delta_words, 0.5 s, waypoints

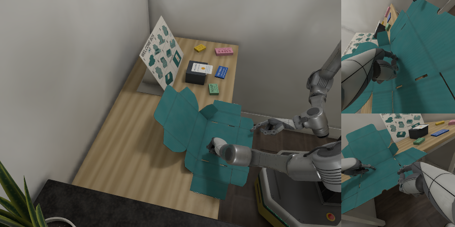R 436 987 708, -58 63 -51, -57 13 81, 0, tips 27 85 102, 31 118 131, 6 44 70, -11 41 63. L 184 1012 632, -39 92 4, -3 3 -100, 0, tips 27 -85 102, 30 -121 130, 5 -44 70, -11 -40 63. Base. Camera 1806, 0 75 66, 100 0 0

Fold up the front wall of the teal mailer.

R left 3 down 64 near 52 tipaway 11 ccw 2 tipleft 4t500500500i500500500m500500499r500499500 L right 2 down 9 near 2 tipnear 3t500500501i509513504m500500500r500500500 B500500500
